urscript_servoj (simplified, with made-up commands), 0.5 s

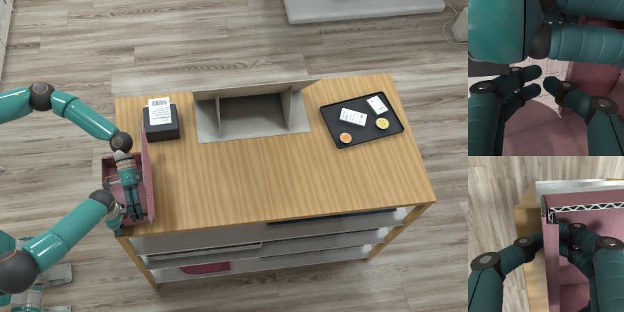R joints 125 30 -119 79 124 -51 -31, 528 1 849, 1 8 -100, 1 100 8, 4, tips 0 -8 143, 12 12 145, -12 13 145. L joints 81 48 -65 75 140 -42 -74, 594 -6 915, 10 -91 -41, -5 41 -91, 1, tips 0 6 142, 12 -13 147, -12 -13 147. Torso joints 439. Base. Camera 804 -520 2203, 8 46 -88, 99 -16 1
right: servoj([2.1742, 0.5164, -2.0718, 1.3773, 2.1578, -0.8921, -0.5451])
right: rq_move(248)
right: set_thumb([0.000, -0.008, 0.143])
right: set_index([0.012, 0.012, 0.145])
right: set_middle([-0.012, 0.013, 0.145])
left: servoj([1.4092, 0.8416, -1.1422, 1.3055, 2.4455, -0.7379, -1.2996])
left: rq_move(253)
left: set_thumb([0.000, 0.006, 0.142])
left: set_index([0.012, -0.013, 0.147])
left: set_middle([-0.012, -0.013, 0.147])
set_torso([0.439])
set_base([0.000, 0.000, 0.0000])

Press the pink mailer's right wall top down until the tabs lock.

right: servoj([2.1684, 0.5133, -2.0731, 1.3677, 2.1579, -0.8948, -0.5501])
right: rq_move(255)
right: set_thumb([0.000, -0.004, 0.142])
right: set_index([0.012, 0.001, 0.140])
right: set_middle([-0.012, 0.001, 0.140])
left: servoj([1.3943, 0.8227, -1.1383, 1.2772, 2.4405, -0.7487, -1.3216])
left: rq_move(209)
left: set_thumb([0.000, 0.028, 0.149])
set_torso([0.438])
set_base([0.000, 0.000, 0.0003])
